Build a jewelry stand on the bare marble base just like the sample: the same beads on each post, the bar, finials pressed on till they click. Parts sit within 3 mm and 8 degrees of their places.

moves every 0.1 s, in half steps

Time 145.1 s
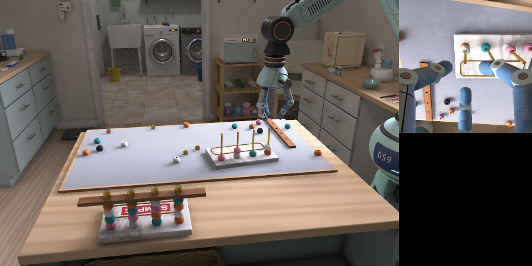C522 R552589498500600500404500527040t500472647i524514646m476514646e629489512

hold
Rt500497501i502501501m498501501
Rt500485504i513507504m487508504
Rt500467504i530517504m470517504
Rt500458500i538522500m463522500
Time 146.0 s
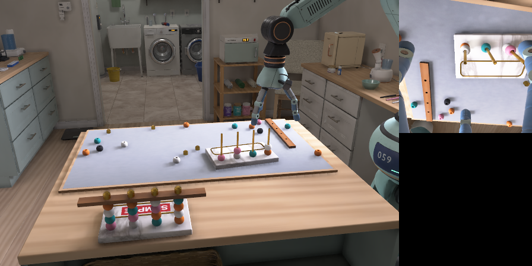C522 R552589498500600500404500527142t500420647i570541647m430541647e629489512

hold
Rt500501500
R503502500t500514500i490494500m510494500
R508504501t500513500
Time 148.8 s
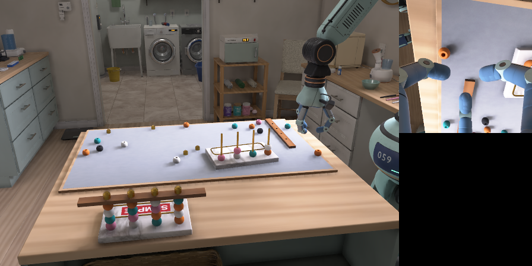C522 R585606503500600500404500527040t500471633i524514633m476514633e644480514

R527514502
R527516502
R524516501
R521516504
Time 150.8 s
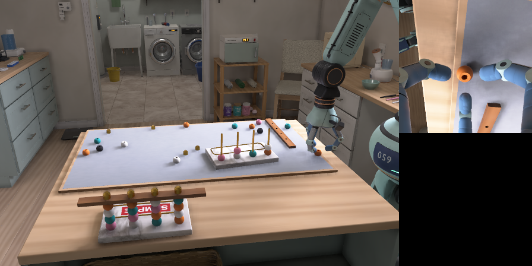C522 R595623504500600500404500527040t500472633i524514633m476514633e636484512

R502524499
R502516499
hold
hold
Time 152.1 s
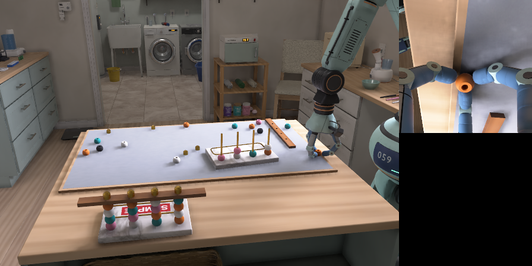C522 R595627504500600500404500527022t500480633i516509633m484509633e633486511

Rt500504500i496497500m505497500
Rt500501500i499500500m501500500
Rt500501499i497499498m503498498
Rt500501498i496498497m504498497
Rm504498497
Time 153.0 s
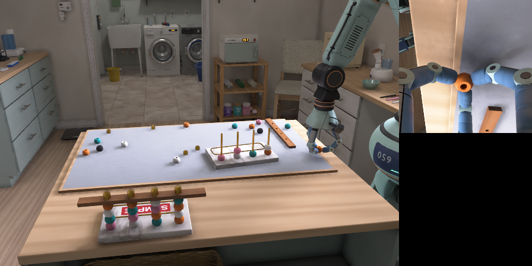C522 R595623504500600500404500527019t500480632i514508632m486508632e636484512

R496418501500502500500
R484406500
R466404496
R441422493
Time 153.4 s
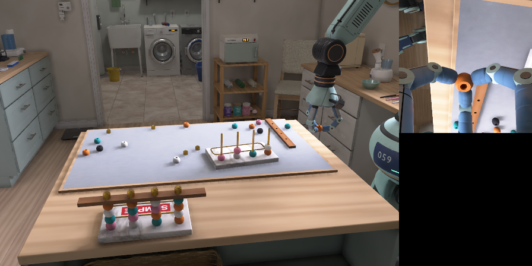C522 R591603504499600500404499528019t500480632i514508632m486508632e650477515

R417440492
R399466491
R393486490
R394496489
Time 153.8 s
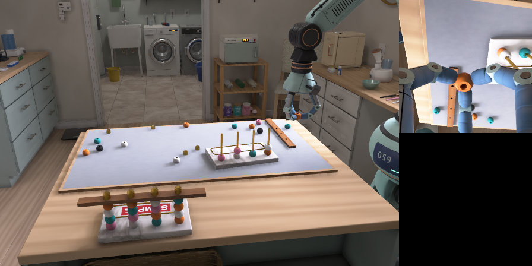C522 R570594502500600500404500528019t500480632i514508632m486508632e640481514

R403500490
R420504492
R442506495
R470504498
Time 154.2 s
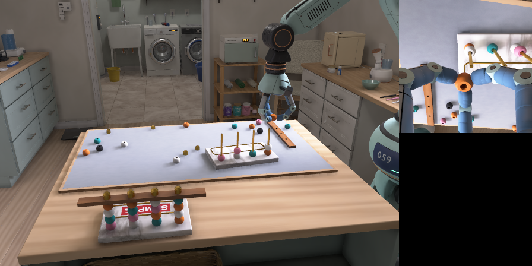C522 R553595500501600500404501528019t500480632i514508632m486508632e628490512

R492502499
hold
hold
R501510494
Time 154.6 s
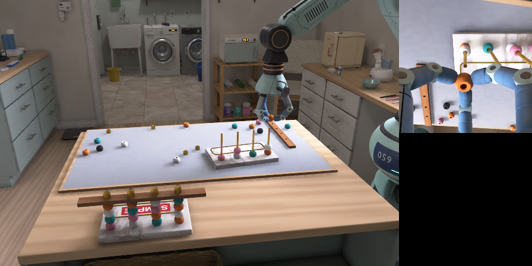C522 R552595500500600500404500528019t500480632i514508632m486508632e627491512

R499520493
R499522496
R502520499
R502514499
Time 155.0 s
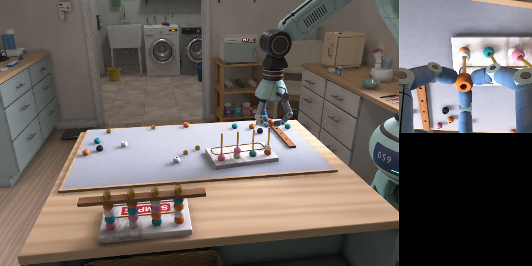C522 R552599499500600500404500528019t500480632i514508632m486508632e625492512

R500512500i497498498m502498498
R500512500
R500518500
R500530500
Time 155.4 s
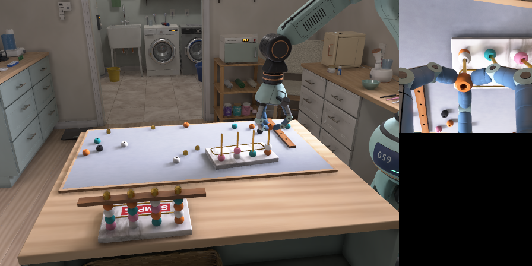C522 R552602499500600500404500528019t500480632i514508632m486507632e624493511

R500542500
R500548500
R500546500
R500532500
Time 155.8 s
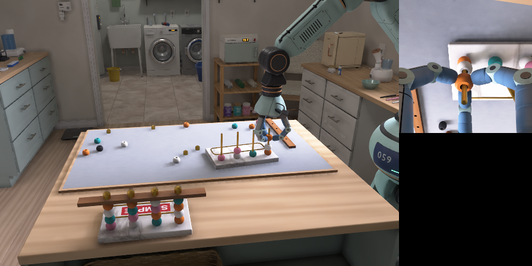C522 R552612499500600500404500528019t500480632i514508632m486507632e620497511

R500516500
R500506500
hold
hold
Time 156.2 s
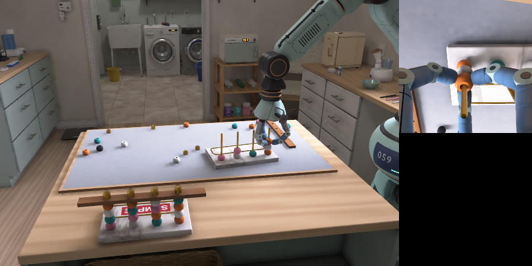C522 R552614499500600500404500528019t500480632i514508632m486507632e619498510

hold
Rt500501499i499499499m501499499
Rt500501500i499500500m501500500
Rt500498500i502501500m498501500
Rt500496500i504502500m496502500
Rt500490500i510505500m490506500
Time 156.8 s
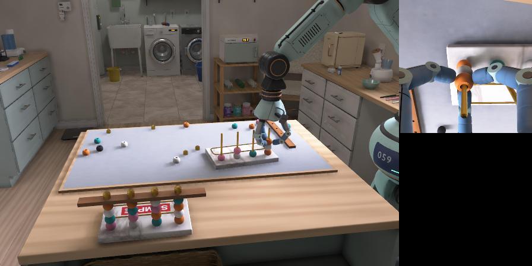C522 R552614499500600500404500528025t500477632i517509632m483509632e619498510

Rt500493500
Ri506504500m494504500
Ri502502500m498502500
R500486500t500501500
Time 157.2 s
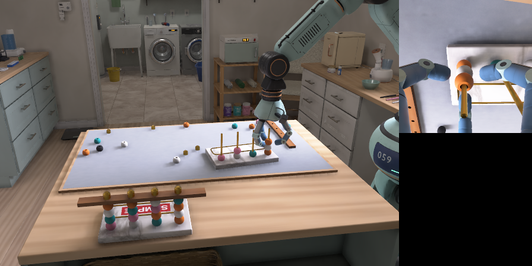C522 R552614499500600500404500528041t500471632i524514633m476514632e619498510

R500458500t500501500
R504434505
R510418515500498500500
R519422536500494500500
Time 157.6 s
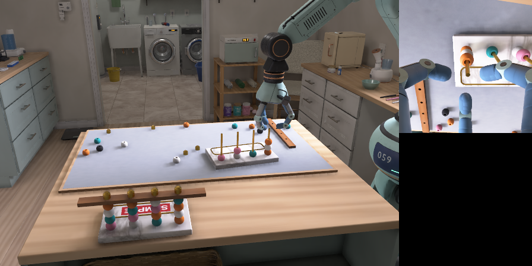C522 R553599501499600500404499527040t500472632i524514633m476514632e626492512

R531440562502488499500
R542466582502484499500
R548484592500482500500
R546496594502482499500
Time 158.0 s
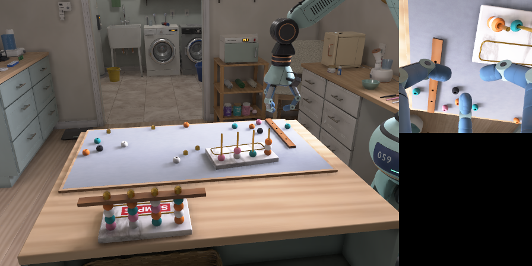C522 R562592519499600499401499515040t500472632i524514633m476514632e636484519

R547500595502482499500
R546502594502482499500
R548502592502482499500
R548510592502482499500
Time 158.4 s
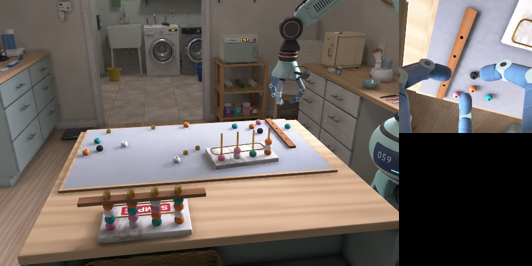C522 R573593540499600499400499501040t500472632i524514633m476514632e642480526

R546518594502484499500
R544534588502484499500
R541550580503484500500
R532566566503488500500
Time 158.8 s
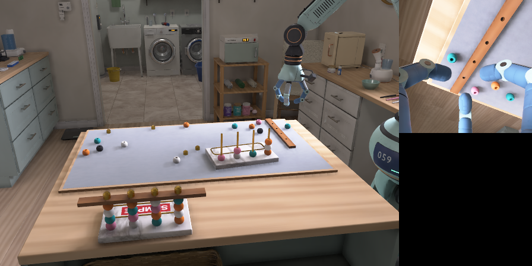C522 R582601558499600499401499489040t500472632i524514633m476514632e643480533

R523578548502492499500
R514578530502494499500
R508566514
R504544505
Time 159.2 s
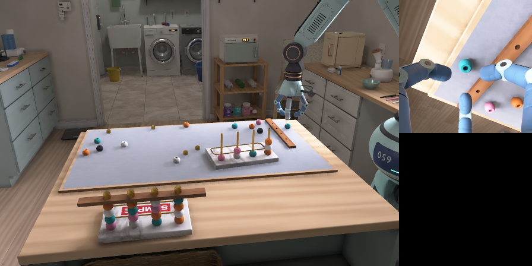C522 R585617564500600499401500485040t500472632i524514633m476514632e635486540

R500518500
hold
hold
hold
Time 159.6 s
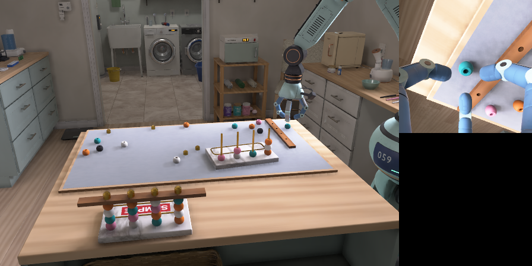C522 R585618564500600500401500485040t500472632i524514633m476514632e633487540

R497516500
R496532501502500499500
R494536502
R497534500
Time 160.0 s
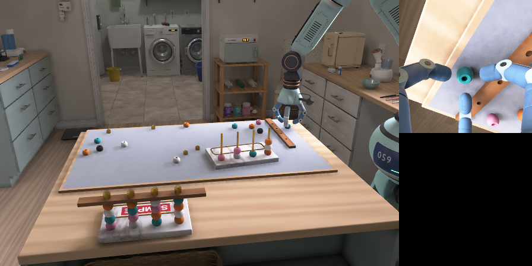C522 R584624564500600500401501485040t500472632i524514633m476514632e630490542

R500526500
R501516502
hold
R500502500
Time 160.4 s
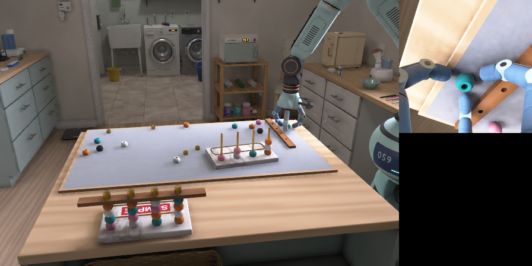C522 R584627564500600500401500486040t500472632i524514633m476514632e627492543

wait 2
Rt500505500i496498500m504498500
hold
Ri496497500m504498500
Rt500503500i496497500m504498500
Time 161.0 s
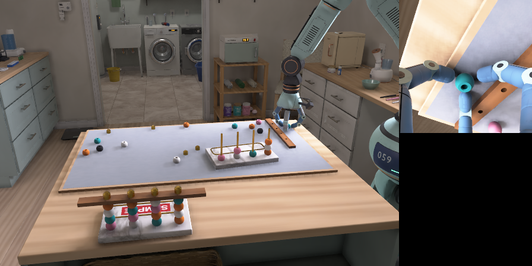C522 R584627564500600500401500485032t500477632i521512633m479512632e627492543

Ri496497500m504498500
Rt500503500i496498500m504497500
Rt500503500i496498500m504497500
Rt500504500i496498500m504497500
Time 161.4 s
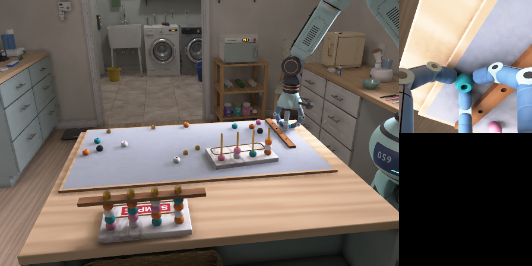C522 R584627564500600500401500485023t500480632i516509633m484509633e627492543

Rt500504500i496498500m504498500
Rt500500499i499499499m501500499
Rt500501498i496498497m504498497
hold
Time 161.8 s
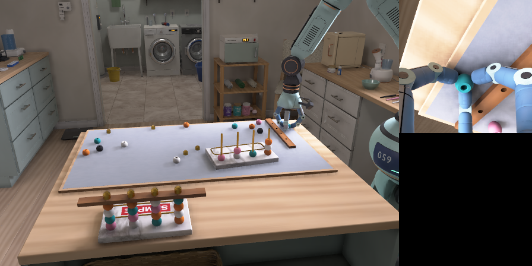C522 R584627564500600500401500485020t500481632i515508633m485509633e627492543

Rm503498498
Ri497499498
R500498500
R499484496
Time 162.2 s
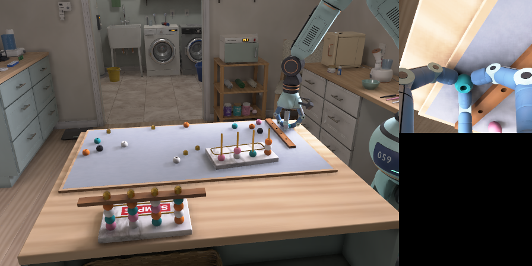C522 R584627564500600500401500485019t500481632i514508632m485508632e627492543

R494470489498500501500
R486460473498504501500
R478458453500508500500
R468460434500512500500
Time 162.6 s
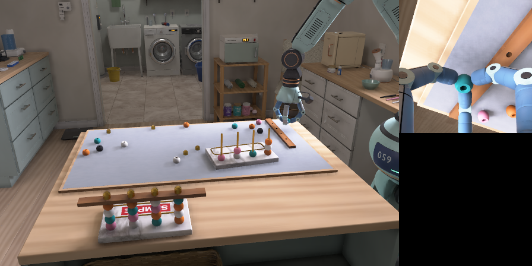C522 R581619558500600500401500488019t500481632i514508632m485508632e631488538

R461464421500514500500
R460466417498516501500
R460468417498516501500
R458468418497516500500
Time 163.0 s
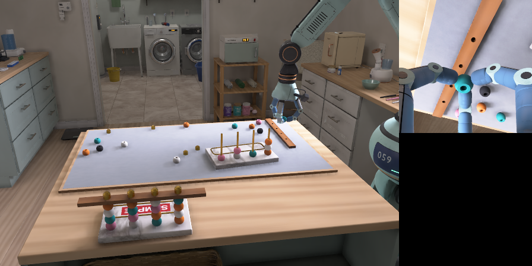C522 R573611541499600501400499500019t500481632i514508632m485508632e632486529

R457468417497516500500
R460468417498516501500
R460468417500516500500
R460466417499516498500
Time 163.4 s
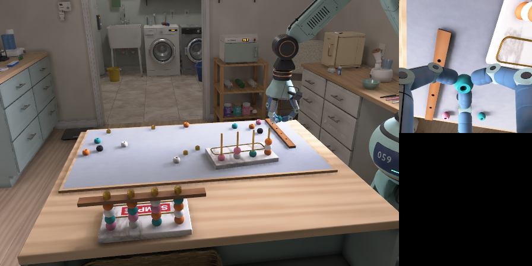C522 R564604522500600501401500513019t500481632i514508632m485508632e631487521

R458468418497516500500
R462470423498514501500
R467472429498512501500
R471476441498512501500
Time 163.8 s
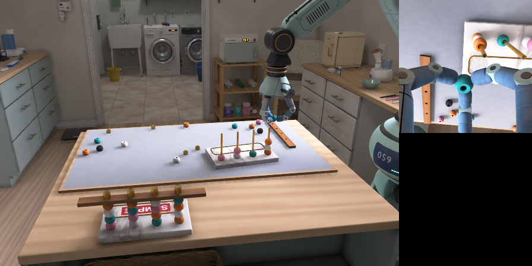C522 R555597505500600501403500524019t500481632i514508632m485508632e629489514

R478484456498508501500
R488492479498504501500
R495496494
Ri498498499m503498498
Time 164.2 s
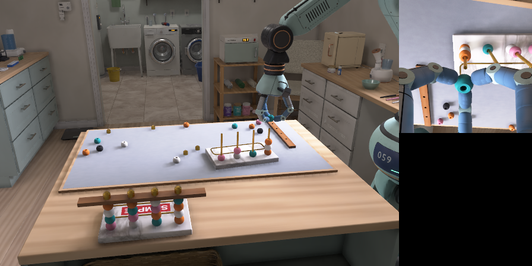C522 R552595499499600500404499528019t500481632i514508632m485508632e628490512

hold
R500502500
R500510497505500496500
R499520496508500494500
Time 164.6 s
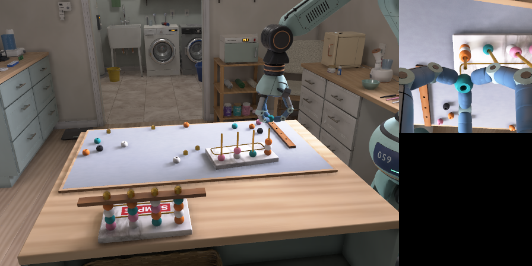C522 R552596499500600501404500528019t500481632i515508632m485508632e627491512

R496522495508500497500
R499520498
R501514502
R501512502
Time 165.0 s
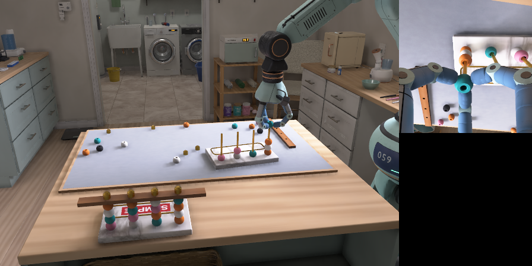C522 R552600499502600505404500528019t500481632i515508632m485508632e624493510

R500512500
R499516498
R500522500
R500526500
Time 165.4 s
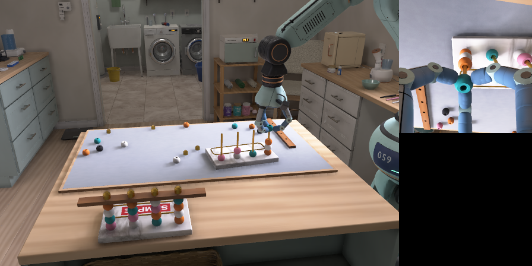C522 R552604499502600505404501528019t500481632i515508632m485508632e623494510

R500526500
R500526500
R500520500
R500514500
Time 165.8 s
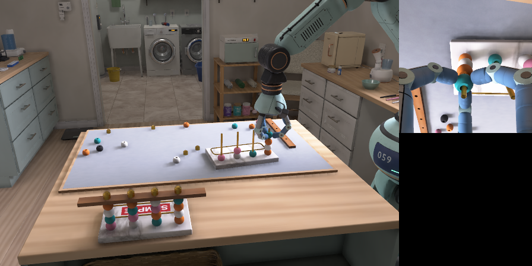C522 R552609499502600505404500528019t500481632i515508632m485508632e621497509

hold
hold
hold
Rt500501500i499499499m501499499
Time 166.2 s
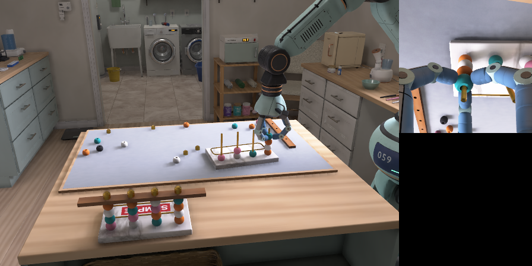C522 R552610499502600505404500528019t500481632i515508632m485508632e621497509

R500502500t500499500i499500500m501500500
Rt500498500i502501500m498501500
Rt500496500i504502500m496502500
Rt500491500i509506500m491506500
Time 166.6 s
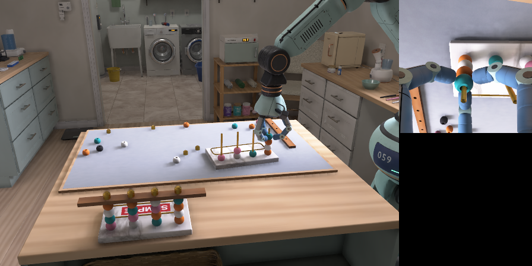C522 R552610499502600505404500528026t500477632i518509632m483509632e620497509

Rt500494500
hold
hold
R500484500497500500500
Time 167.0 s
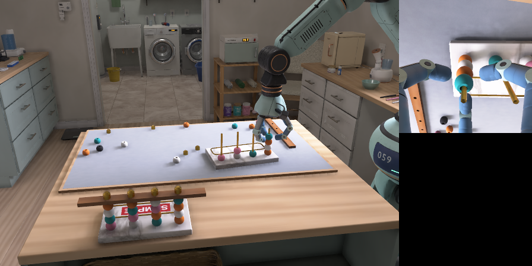C522 R552610499502600504404501528040t500472632i524514632m476514632e620497509

R501458502491500502500
R501436517492500503500
R498428540
R497440564
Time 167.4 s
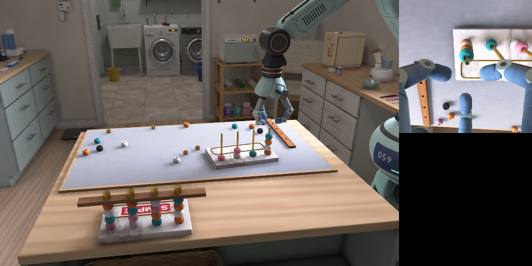C522 R552596504500600500404500528040t500472632i524514632m476514632e626491513

R497462587
R495482601
R495494606
R496500605
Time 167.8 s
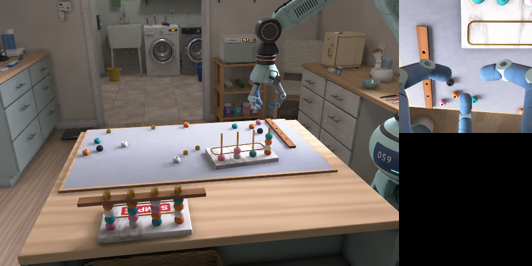C522 R551592526500600500404500528040t500472632i524514632m476514632e628489522

R496502605
R495510603
R497518602
R497534599
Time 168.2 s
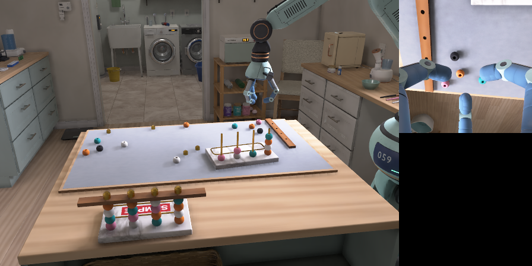C522 R550595549501600500404501528040t500472632i524514632m476514632e625491531

R495550591
R496566572
R499578550
R501578530
